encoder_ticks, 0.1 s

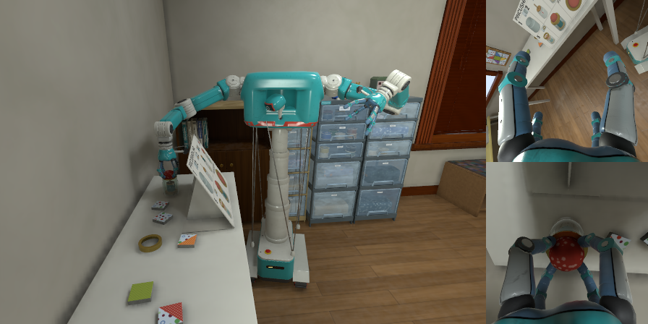R joints 44 57 -42 60 71 -83 33, 514 -506 101, 0 0 -100, 89 -45 0, 47, tips 0 -31 123, 30 0 122, 0 30 122, -30 0 123. L joints 37 66 -13 100 -73 78 -135, 485 302 358, 26 -69 -67, -96 -27 -10, 126, tips 0 73 123, 73 0 123, 0 -73 123, -73 0 123. Torso joints 558. Base. Camera 1549 1 562, -93 -14 -35, -14 99 -2
2553,2697,1575,2736,2856,1100,2419,47,0,-31,123,30,0,122,0,30,122,-30,0,123,2468,2802,1905,3186,1216,2932,509,126,0,73,123,73,0,123,0,-73,123,-73,0,123,558,0,0,2048

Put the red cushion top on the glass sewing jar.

2551,2694,1575,2732,2854,1105,2417,33,0,-20,119,15,1,117,0,15,118,-15,1,118,2468,2801,1905,3186,1216,2932,509,126,0,73,123,73,0,123,0,-73,123,-73,0,123,558,0,0,2048
